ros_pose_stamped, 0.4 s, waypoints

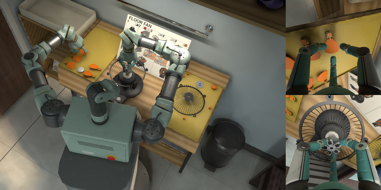R 488 -18 956, 0 0 -100, -20 -98 0, 36, tips 0 -26 145, 22 13 145, -22 13 145. L 672 330 830, 35 -11 -93, 94 6 35, 41, tips 0 28 147, 25 -14 146, -24 -14 146. Base. Camera -461 -213 2167, 54 6 -84, 18 -98 5
right_pose: {position: {x: 0.4881, y: -0.0175, z: 0.9565}, orientation: {x: -0.995, y: 0.101, z: -0.001, w: 0.001}}
right_gripper: {position: 0.0356}
right_thumb: {thumb_x: 0.0000, thumb_y: -0.0258, thumb_z: 0.1452}
right_index: {index_x: 0.0221, index_y: 0.0132, index_z: 0.1449}
right_middle: {middle_x: -0.0221, middle_y: 0.0133, middle_z: 0.1451}
left_pose: {position: {x: 0.6723, y: 0.3299, z: 0.8296}, orientation: {x: 0.682, y: 0.707, z: 0.083, w: 0.168}}
left_gripper: {position: 0.0405}
left_thumb: {thumb_x: 0.0000, thumb_y: 0.0284, thumb_z: 0.1467}
left_index: {index_x: 0.0246, index_y: -0.0141, index_z: 0.1465}
left_middle: {middle_x: -0.0243, middle_y: -0.0141, middle_z: 0.1463}
base: {forward: 0.0000, left: 0.0000, turn_left: 0.000}

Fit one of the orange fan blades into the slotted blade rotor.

right_pose: {position: {x: 0.4880, y: -0.0180, z: 0.9499}, orientation: {x: -0.995, y: 0.102, z: 0.000, w: 0.000}}
right_gripper: {position: 0.0207}
right_thumb: {thumb_x: 0.0000, thumb_y: -0.0131, thumb_z: 0.1405}
right_index: {index_x: 0.0051, index_y: 0.0045, index_z: 0.1364}
right_middle: {middle_x: -0.0048, middle_y: 0.0051, middle_z: 0.1371}
left_pose: {position: {x: 0.6717, y: 0.3291, z: 0.8260}, orientation: {x: 0.682, y: 0.707, z: 0.084, w: 0.167}}
left_gripper: {position: 0.0403}
left_index: {index_x: 0.0247, index_y: -0.0144, index_z: 0.1464}
left_middle: {middle_x: -0.0244, middle_y: -0.0141, middle_z: 0.1463}
